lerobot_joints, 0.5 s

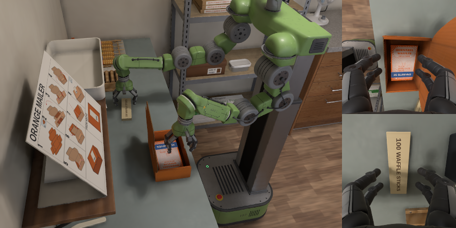R joints 2 39 33 24 39 -118 41, 667 -216 838, 0 0 -100, 100 -5 0, 80, tips 19 -47 147, 18 49 147, -18 47 147, -18 -47 147. L joints 10 -26 89 59 71 -159 -119, 471 261 932, 10 1 -100, 100 1 10, 81, tips 18 48 147, 18 -48 146, -18 -48 146, -18 48 147. Torso joints 657. Base. Camera 718 1112 1889, -18 -73 -66, -98 21 3
{"right_j1.pos": 1.8, "right_j2.pos": 39.3, "right_j3.pos": 33.0, "right_j4.pos": 23.5, "right_j5.pos": 39.3, "right_j6.pos": -117.5, "right_j7.pos": 40.7, "right_grip.pos": 63, "right_thumb_x.pos": 18.9, "right_thumb_y.pos": -47.3, "right_thumb_z.pos": 146.6, "right_index_x.pos": 18.4, "right_index_y.pos": 48.7, "right_index_z.pos": 146.6, "right_middle_x.pos": -18.4, "right_middle_y.pos": 47.1, "right_middle_z.pos": 146.6, "right_ring_x.pos": -18.4, "right_ring_y.pos": -46.5, "right_ring_z.pos": 146.9, "left_j1.pos": 9.5, "left_j2.pos": -26.1, "left_j3.pos": 89.4, "left_j4.pos": 59.3, "left_j5.pos": 70.8, "left_j6.pos": -159.5, "left_j7.pos": -118.6, "left_grip.pos": 64, "left_thumb_x.pos": 18.4, "left_thumb_y.pos": 48.3, "left_thumb_z.pos": 146.7, "left_index_x.pos": 18.4, "left_index_y.pos": -48.4, "left_index_z.pos": 146.5, "left_middle_x.pos": -18.4, "left_middle_y.pos": -48.5, "left_middle_z.pos": 146.5, "left_ring_x.pos": -18.4, "left_ring_y.pos": 48.5, "left_ring_z.pos": 146.5, "t1.pos": 657.4, "forward.pos": 0.0, "left.pos": 0.0, "turn_left.pos": 0.0}

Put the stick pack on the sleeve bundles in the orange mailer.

{"right_j1.pos": 0.5, "right_j2.pos": 39.7, "right_j3.pos": 32.9, "right_j4.pos": 22.9, "right_j5.pos": 39.1, "right_j6.pos": -117.0, "right_j7.pos": 42.5, "right_grip.pos": 62, "right_thumb_x.pos": 18.9, "right_thumb_y.pos": -47.5, "right_thumb_z.pos": 147.2, "right_index_x.pos": 18.4, "right_index_y.pos": 46.8, "right_index_z.pos": 146.6, "right_middle_x.pos": -18.4, "right_middle_y.pos": 46.7, "right_middle_z.pos": 147.1, "right_ring_x.pos": -18.4, "right_ring_y.pos": -46.9, "right_ring_z.pos": 146.9, "left_j1.pos": 9.6, "left_j2.pos": -26.1, "left_j3.pos": 89.4, "left_j4.pos": 59.3, "left_j5.pos": 70.9, "left_j6.pos": -159.5, "left_j7.pos": -118.7, "left_grip.pos": 64, "left_thumb_x.pos": 18.4, "left_thumb_y.pos": 48.1, "left_thumb_z.pos": 146.7, "left_index_x.pos": 18.4, "left_index_y.pos": -48.2, "left_index_z.pos": 146.5, "left_middle_x.pos": -18.4, "left_middle_y.pos": -48.5, "left_middle_z.pos": 146.5, "left_ring_x.pos": -18.4, "left_ring_y.pos": 48.3, "left_ring_z.pos": 146.5, "t1.pos": 657.4, "forward.pos": 0.0, "left.pos": 0.1, "turn_left.pos": 0.0}
